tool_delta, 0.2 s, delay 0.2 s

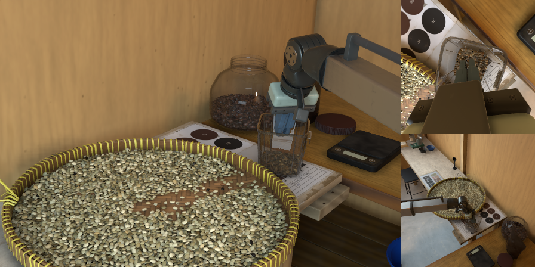R 196 499 1168, -9 91 40, 98 0 21, 5. Camera 591, 1 40 91, 100 -3 0

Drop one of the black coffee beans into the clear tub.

R500500499500500500508
